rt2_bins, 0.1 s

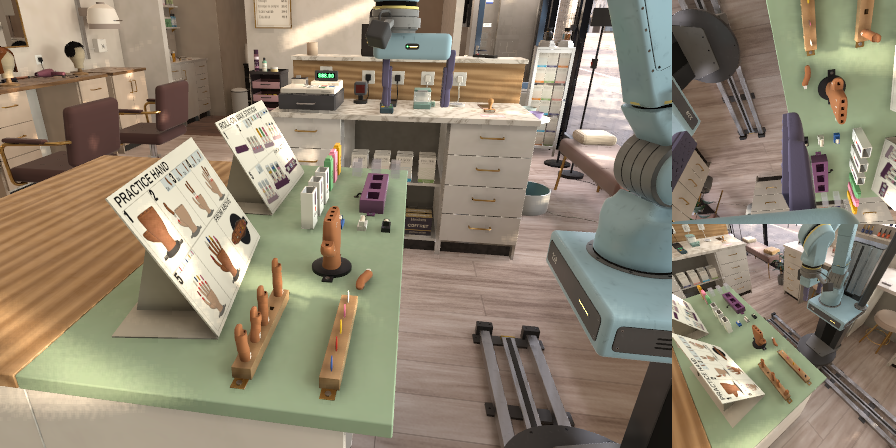R 526 148 417, 0 2 -100, 100 5 0, 72. Base. Camera 495 841 514, 14 -91 -40, -99 -16 0

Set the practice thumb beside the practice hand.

0 128 128 128 128 128 128 0 128 118 128
